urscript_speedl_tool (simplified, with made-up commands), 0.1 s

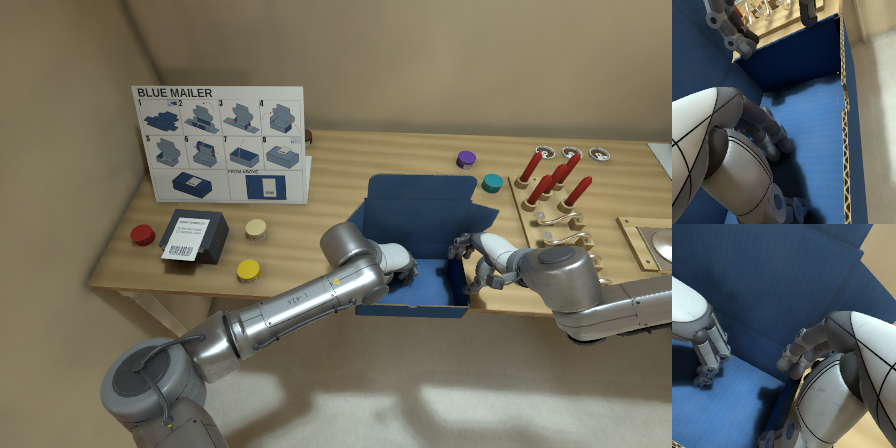R 254 649 348, -26 96 2, -5 -3 100, 64, tips 12 11 134, 25 91 135, 6 91 135, -12 91 131. L 120 724 355, 3 100 -3, -89 1 -46, 48, tips 13 -19 134, 25 -83 135, 6 -83 135, -11 -84 131. Base. Camera 743, -1 81 59, 100 1 0

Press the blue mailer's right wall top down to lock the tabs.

right: speedl(in_tool([-0.014, 0.002, 0.045, 0.00, 0.00, 0.00]), a=5)
right: rq_move(97)
right: set_thumb([0.000, 0.000, 0.000])
right: set_index([0.000, 0.000, 0.000])
right: set_middle([0.000, 0.000, 0.000])
right: set_ring([0.000, 0.000, 0.000])
left: speedl(in_tool([0.005, 0.001, -0.004, 0.00, 0.00, 0.00]), a=5)
left: rq_move(145)
left: set_thumb([-0.010, 0.002, -0.003])
left: set_index([0.000, 0.000, 0.000])
left: set_middle([0.000, 0.000, 0.000])
left: set_ring([0.000, 0.000, 0.000])
set_base([0.000, 0.000, 0.00])
